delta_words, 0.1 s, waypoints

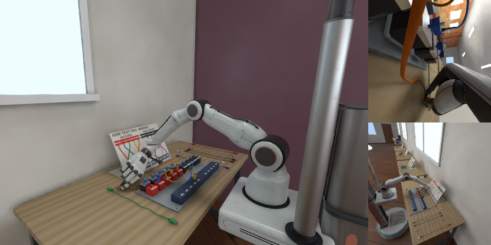R -319 517 860, -68 70 -22, 21 -11 -97, 0, tips 17 52 176, 22 83 179, 9 62 95, -14 58 84, -30 58 76. Base. Camera 533, 0 19 98, 100 -2 0

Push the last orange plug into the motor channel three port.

R right 30 up 80 tipnear 1 cw 2 tipright 5t506524492i505473490m500501495r499502496l500501497 B500501500
